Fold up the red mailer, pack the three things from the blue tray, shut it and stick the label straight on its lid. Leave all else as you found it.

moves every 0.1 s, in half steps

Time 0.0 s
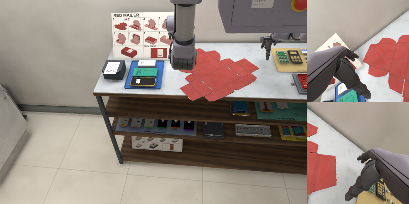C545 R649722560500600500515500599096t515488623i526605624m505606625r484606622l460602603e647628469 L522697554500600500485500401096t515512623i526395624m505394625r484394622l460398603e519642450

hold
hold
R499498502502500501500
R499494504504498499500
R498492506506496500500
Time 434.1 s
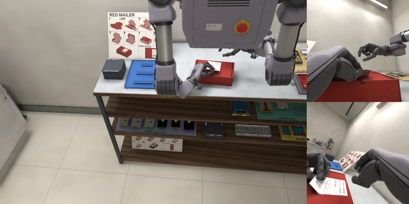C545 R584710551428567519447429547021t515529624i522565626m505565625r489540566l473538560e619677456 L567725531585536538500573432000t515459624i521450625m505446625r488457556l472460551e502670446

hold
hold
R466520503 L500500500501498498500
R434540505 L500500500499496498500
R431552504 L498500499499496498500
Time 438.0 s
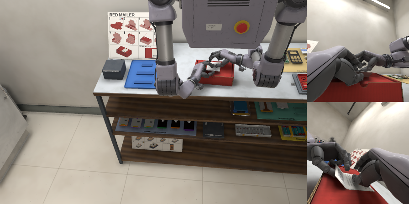C545 R569724545428567520447429546017t517533623i522565626m505565625r489540566l473538560e606677455 L567724532585534541504573431016t516469624i522439626m505438625r489460566l473462559e502670445

Rt493470502 L498496485
Rt493469502 L496490476t500506501
L492484467t502504501
Rt491468501 L488478460t505504501i500497500m500497500
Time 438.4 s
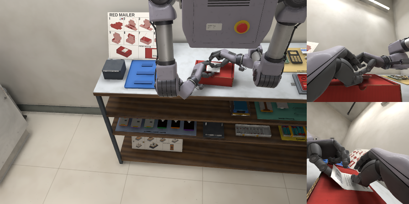C545 R569724545428566519447429547019t520531624i522565626m505565625r489540566l473538560e606677454 L566722529584534541504573432022t509475625i522438626m505438625r489460566l473462559e502669442

L481474456500502500500t507506500i501494499m500494500
Rt487468500 L471472461503504503500t504506500i501491500m500491500
Rt487468500 L451468475508510508500t500506499i501489500m500490500
L428462477513516512500t499507499i501489500m500489500
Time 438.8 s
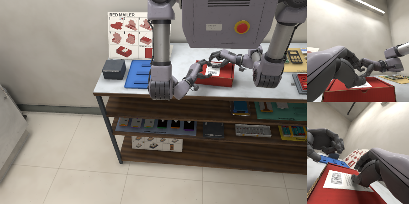C545 R569724544428566519447429547018t518532623i522565626m505565625r489540566l473538560e606677454 L558715521585537538497576434039t516482625i523427626m505428625r489460566l473462559e496664434

Rt486468500 L413460477517520513500t499507500i501490500m500490500
Rt486468500 L420462481517518513500t499504500m500494500
Rt485467500 L451474489513512507500i500497500
R502516501 L485490496
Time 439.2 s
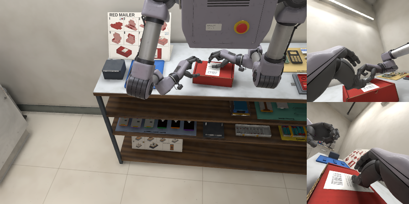C545 R568724544428566519447429547019t517531623i522565626m505565625r489540566l473538560e606677454 L544709517586540533484581443052t515487624i524420626m505420625r489460566l473462559e475659434

hold
Rt485467500
Rt484467500
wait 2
Rt484467499 L499500502
Rt483466499
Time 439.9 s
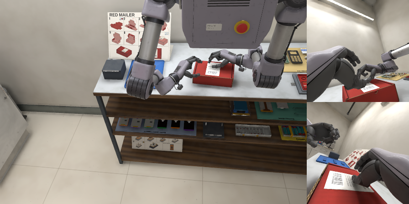C545 R568724544428566519447429547019t517531624i522565626m505565625r489540566l473538560e606677454 L545709517586539533485581443052t515487624i524420625m505420625r489460566l473462559e475659434

L501500502
L501500502
Rt483466499
hold
Rt483467499
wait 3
R502502501
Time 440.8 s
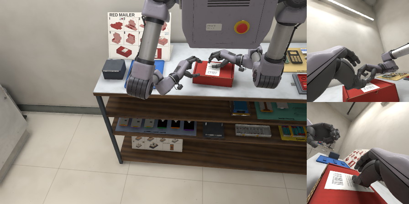C545 R568724544428566519447429547018t515532624i522565626m505565625r489540566l473538560e606677454 L545709517586539533485581443052t515487624i524420625m505420625r489460566l473462559e475659434

R502486494t484467499
R498480477
R495480457t493477499
R490488452500502500500t498485499
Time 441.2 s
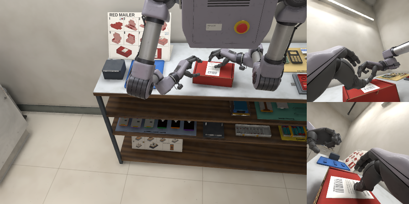C545 R568719540428567520447429547039t501511624i522565626m505565625r489540566l473538560e604676448 L545709518586539533485581444052t515487624i524420625m505420625r489460566l473462559e475659434

R489498456t502494500
R491514464t505502501
R493524471t508507502
R495530480t509509502
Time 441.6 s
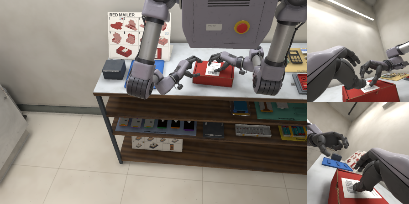C545 R566720533429567521447429547035t505515625i522565626m505565625r489540566l473538560e602675441 L545709518586539533485581443052t515487624i524420625m505420625r489460566l473462559e475659434

R495528488t510506501
R496528493t508503500
R497526495t506499500
Rt504496501
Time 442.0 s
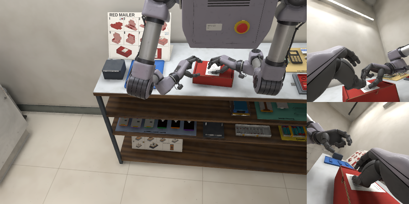C545 R566725531428567521447429547018t516532623i522565626m505565625r489540566l473538560e603675442 L545709518586539533485581443052t515487624i524420625m505420625r489460566l473462559e475659434

R497512497
Rt501490502
hold
Rt499487503
Rt499486503
R499502498t498485503
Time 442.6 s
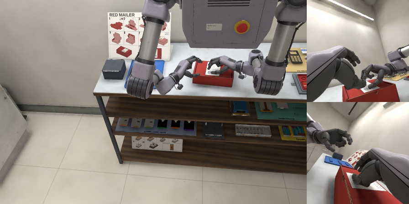C545 R566725531428567520447429547015t518535623i522565626m505565625r489540566l473538560e603675442 L545709518586539533485581443052t515487624i524420625m505420625r489460566l473462559e475659434

R499480496t498484503
R505456495t497482502i500502499m500502500
R532448490497500495500t498483501i500505500m500505500
R562454483497500489500t499495499i501508500m500508500
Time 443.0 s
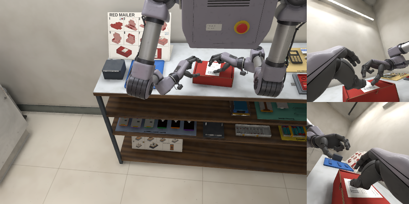C545 R568718530429568520446430548035t515517626i522567625m505567625r489540566l473538560e603674438 L544709518586539533485581443052t515487624i524420625m505420625r489460566l473462559e475659434

R585462477497500487500t500499499i501510500m500510500
R596466474495500486500t500499499i501511500m500511500
R598468474495500486500t500494499i501511500m500511500
R600466475496500484500t500493500i501509500m500509500
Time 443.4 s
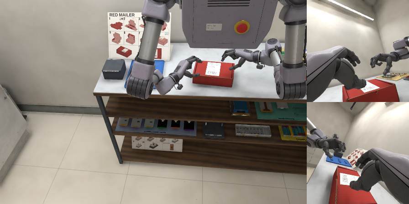C545 R587711525437576518439438549052t515513624i523580625m505580625r489540566l473538560e624671429 L545709518586539533485581443052t515487624i524420625m505420625r489460566l473462559e475659434

R600468473496500484500
R592470475495500486500
R556482486498500491500
R519494497
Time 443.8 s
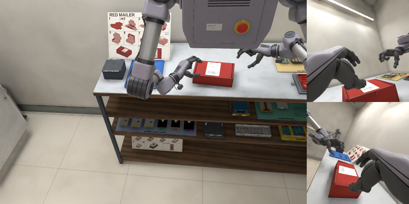C545 R606705520445582515433446551062t515508625i524585625m505585625r489540566l473538560e651660425 L545709518586539533485581443052t515487624i524420625m505420625r489460566l473462559e475659434

hold
hold
hold
hold
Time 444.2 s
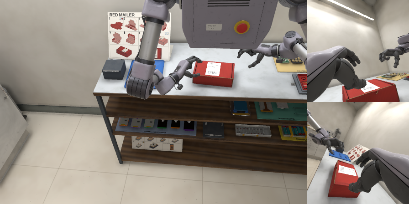C545 R606705520445582516433445551062t515508625i524585625m505585625r489540566l473538560e651659425 L545709518586539533485581443052t515487624i524420625m505420625r489460566l473462559e475659434

hold
hold
hold
hold
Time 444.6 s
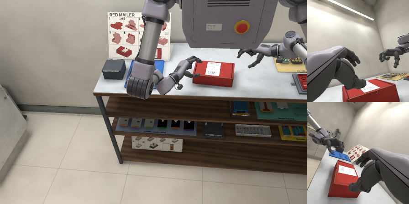C545 R606705520445582516433445551062t515508625i524585625m505585625r489540566l473538560e651660425 L545709518586539533485581443052t515487624i524420625m505420625r489460566l473462559e475659434

hold
hold
hold
hold
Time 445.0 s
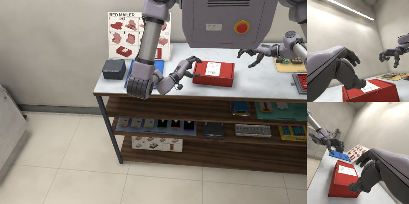C545 R606705520445582516433445551062t515508625i524585625m505585625r489540566l473538560e651660425 L545709518586539533485581443052t515487624i524420625m505420625r489460566l473462559e475659434

done
